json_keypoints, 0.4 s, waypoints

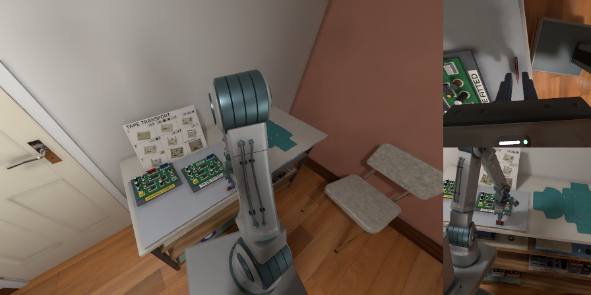R 396 -35 71, 0 1 -100, -97 -22 0, 17. Base. Camera 3 128 727, 70 -20 -69, -27 -96 0
{"arm": {"points": [395.5, -35.4, 191.0, 413.7, -30.4, 71.1, 377.5, -38.7, 71.0]}, "base": [0.0, 0.0, 0.000]}

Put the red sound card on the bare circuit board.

{"arm": {"points": [396.4, -35.3, 165.6, 414.7, -31.7, 45.6, 378.4, -39.7, 45.6]}}
